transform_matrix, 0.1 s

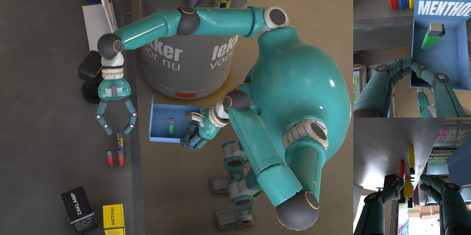R 583 155 100, -3 73 -68, -100 -5 0, 32, tips 0 -25 145, 12 24 147, -12 24 147. L 382 179 64, 46 -6 -88, -14 -99 0, 0, tips 0 6 144, 12 -8 146, -12 -7 146. Camera 543 754 1163, -11 -51 -86, -99 10 7
right matrix: 0.034 -0.999 -0.035 0.583 -0.678 -0.049 0.734 0.155 -0.735 -0.002 -0.679 0.100; gripper: 0.032; thumb: 0.000 -0.025 0.145; index: 0.012 0.024 0.147; middle: -0.012 0.024 0.147
left matrix: 0.875 -0.138 0.464 0.382 -0.124 -0.990 -0.061 0.179 0.468 -0.004 -0.884 0.064; gripper: 0.000; thumb: 0.000 0.006 0.144; index: 0.012 -0.008 0.146; middle: -0.012 -0.007 0.146

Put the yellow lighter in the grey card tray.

right matrix: 0.034 -0.999 -0.034 0.583 -0.678 -0.048 0.733 0.155 -0.734 -0.002 -0.679 0.096; gripper: 0.030; thumb: 0.000 -0.022 0.145; index: 0.012 0.022 0.147; middle: -0.012 0.021 0.147
left matrix: 0.874 -0.140 0.466 0.382 -0.125 -0.990 -0.063 0.179 0.470 -0.004 -0.883 0.064; thumb: 0.000 -0.017 0.129; index: 0.012 0.012 0.136; middle: -0.012 0.014 0.135
